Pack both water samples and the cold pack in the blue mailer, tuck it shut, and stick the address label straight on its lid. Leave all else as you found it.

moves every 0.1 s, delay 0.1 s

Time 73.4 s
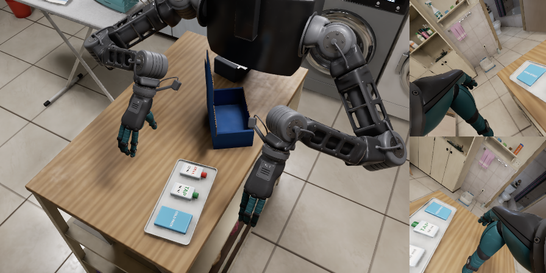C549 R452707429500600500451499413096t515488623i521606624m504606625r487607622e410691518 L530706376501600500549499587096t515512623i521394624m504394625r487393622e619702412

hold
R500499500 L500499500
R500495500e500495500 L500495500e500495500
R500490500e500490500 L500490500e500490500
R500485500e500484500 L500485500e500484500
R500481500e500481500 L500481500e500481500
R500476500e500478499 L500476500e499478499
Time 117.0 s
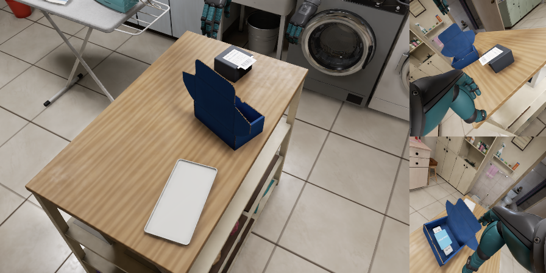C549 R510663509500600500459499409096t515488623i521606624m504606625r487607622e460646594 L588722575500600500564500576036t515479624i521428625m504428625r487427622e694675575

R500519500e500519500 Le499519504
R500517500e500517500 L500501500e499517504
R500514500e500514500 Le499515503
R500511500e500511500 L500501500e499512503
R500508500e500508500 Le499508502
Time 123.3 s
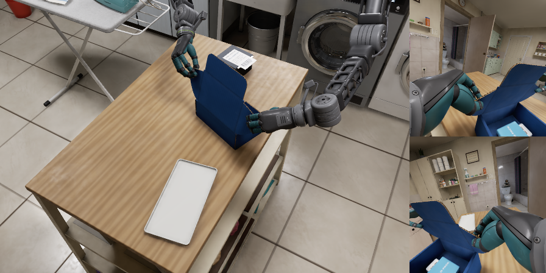C549 R489707505545566439436476427000t516539624i522554626m504552624r487549621e466667640 L536709450448566554582523552000t516459623i520444623m504446625r487447622e630679508

R512510509495496509500t501528487r501496498 L511509509493504507500t502477489m501514494r500501499
R505505503499501501500m501496498r501495498 L505505504499499502500m501514493r501505498
R497501497502507493500i496480490 L497500498507493497500r501504498
R492498493504510489500 L492496494511490494500t501476488
R492498493505511488500 L490496494511489493500
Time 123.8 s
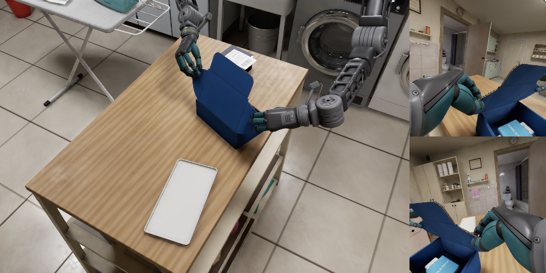C549 R490708506542564436434473430000t517540624i521553626m504552623r487549621e472673643 L538710450443564551579526555000t518459623i521446623m509447626r488450621e633683512

R491498492506512489500e497502489 L490496494511489492500
R491498491507512489500e498503487 L489496493510488492500
R491498490507512490500e499505486 L489496493509488492500
R492498491507513490500t501527487m500496499r501494497e503510486 L490496494508487492500i499506497m496514492
R499499495505516493500 L495497499506485495500
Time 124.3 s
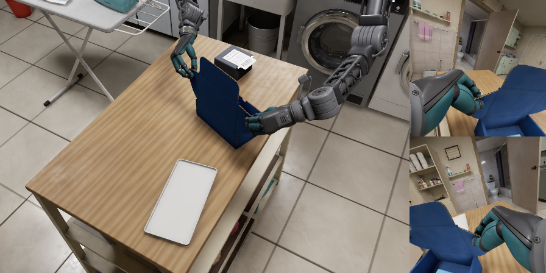C549 R485706502540563434418493444000t516540624i520553625m504552624r487549622e472675638 L533708447442564550568505573000t517459623i521446623m509447625r488449621e633682511

R506500500502519496500 L501498505504481498500
R511501503500521498500 L505500509502479500500
R511501503500522499500 L505500510501478501500
R510501502500522499500e541531489 L503499510501478501500
R511501502500522499500 L503499511502478501500e509517526
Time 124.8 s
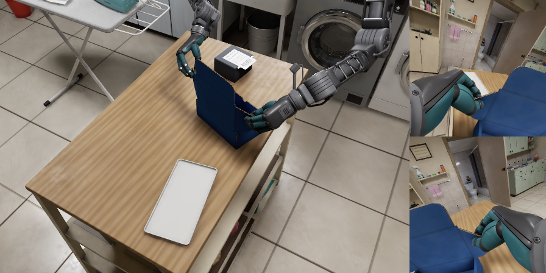C549 R487706502521563426404498471000t515540624i520553625m504552624r487550622e485688636 L534708449430564532543502590000t517459623i521446623m509447625r488448621e640689518

R511501502500522499500 L502499510502479501500t499477489m497515492r501504498e507514523
R511501500500522499500t501527487r502492496 L503500510501479500500e506512520
R511501500500522499500 L502499510501478500500e502510519
R510501499500522499500 L502500510501478500500t502477489m503512494e498509519
R511502499500522499500 L501500510501478500500e494508518
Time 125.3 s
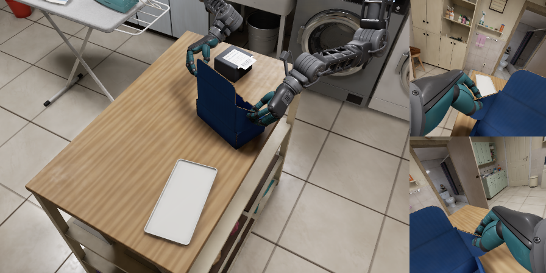C549 R491706503494563423400499507000t515540624i520552625m504552624r486551622e504700627 L535708453423564506508500600000t514459623i521446622m501448625r488448621e643696530

R511502498501521499500 L500500510501479499500e492506514
R511501498501516499500e521505476 L500500510501484500500t503476489i500505498m503513493e494504510
R509501498500510499500e509502483 L500499509501491500500e497502507
R506501499t501527487i499482491m500496498r503490495e501500492 L501500506501496500500e499501503
L500499502
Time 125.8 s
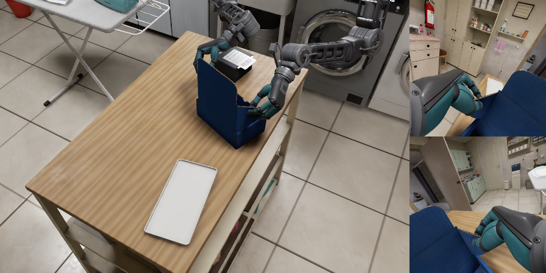C549 R495707503475564427406500533000t515540624i520552625m504552624r486550622e517703616 L535708457425564486482500598000t514459623i521446622m501447626r488447621e641699536

R501501500500501500500
hold
Rr501492496 Lm504514492r500504498
hold
R502500499500499499500t499514494i498491496m500498499r501496498 L500500501500501500500t501488495i500503499m502507496r500502499
